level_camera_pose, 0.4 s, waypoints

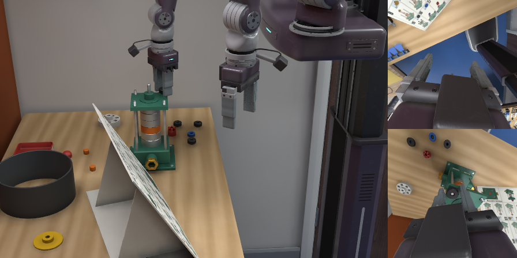R -96 640 1594, 0 100 0, 55 0 -83, 38. L 100 537 1182, 0 100 0, 50 0 86, 94. Base. Camera 855, 0 44 90, 100 1 0
R476660649500600500555500417038 L525634546500600500550500586094 B500500500

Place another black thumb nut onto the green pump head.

R476652650500600500563500422038
